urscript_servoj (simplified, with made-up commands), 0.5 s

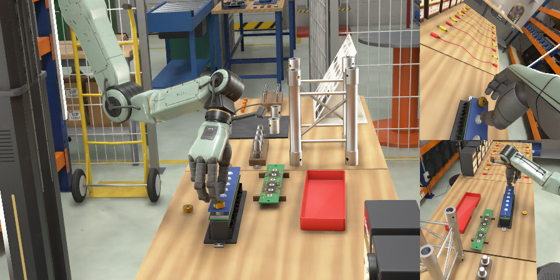R joints 29 17 92 -37 -101 73, 477 -360 121, 0 0 -100, -38 -92 0, 39, tips 18 26 148, 31 86 150, 8 84 150, -13 50 72. Torso joints 741. Camera 617 -1909 736, -9 95 -30, 100 8 -6
servoj([0.5123, 0.2895, 1.6110, -0.6530, -1.7621, 1.2754])
rq_move(168)
set_thumb([0.018, 0.026, 0.148])
set_index([0.031, 0.086, 0.150])
set_middle([0.008, 0.084, 0.150])
set_ring([-0.013, 0.050, 0.072])
set_torso([0.741])

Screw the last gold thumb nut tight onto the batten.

servoj([0.5422, 0.0193, 1.9710, -0.4464, -1.5159, 0.7159])
rq_move(163)
set_thumb([0.018, 0.025, 0.148])
set_index([0.030, 0.087, 0.150])
set_middle([0.008, 0.086, 0.150])
set_ring([-0.013, 0.049, 0.079])
